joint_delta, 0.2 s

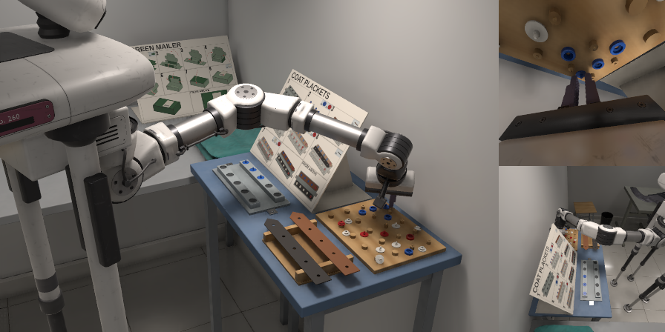R joints 2 101 104 74 104 87 73, 822 -325 32, 43 24 -87, -50 87 -1, 13. Torso joints 590. Camera -254 -898 741, 63 63 -46, 70 -71 -1

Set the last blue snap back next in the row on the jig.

R500500500500500500500487
